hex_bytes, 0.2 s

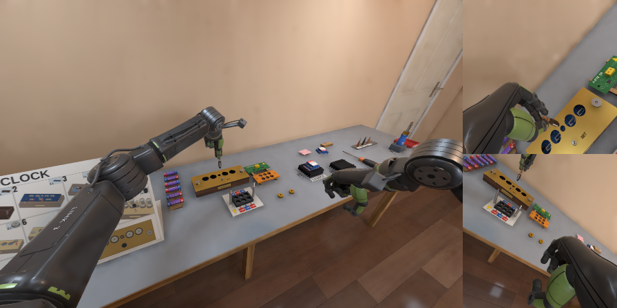R 289 351 315, 1 100 -1, -31 1 95, 17, tips 17 24 106, 17 70 108, 6 44 74, -10 41 66, -22 39 60. L -55 377 615, 2 100 0, 13 0 -99, 2, tips 15 -38 124, 24 -58 126, 6 -52 124, -10 -43 56, -22 -42 51. Base. Camera 1328, 0 52 85, 100 0 0

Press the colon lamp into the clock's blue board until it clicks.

800800800800800800D118008008008008008008008008008008008008008008007D98038FD800800800FFF800800800800800800800800800800800800800800800800800800
